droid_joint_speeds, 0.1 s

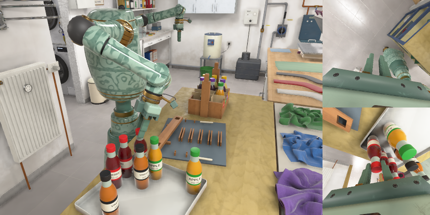R joints 62 114 -89 108 -124 95 -51, 126 -625 1017, -36 -13 -93, 31 -95 1, 28. L joints 89 78 -72 94 137 -130 64, 414 494 1160, 0 0 -100, 3 -100 0, 16. Torso joints 421. Base. Camera 166 -1339 1440, 5 91 -42, 100 -6 -2

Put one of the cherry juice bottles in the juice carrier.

[-0.11, 0.20, 0.40, 0.14, 0.01, 0.34, -0.22, 0.84, -0.01, 0.01, 0.00, -0.01, -0.01, 0.01, -0.03, 0.85, 0.000, 0.000, 0.000, 0.00]
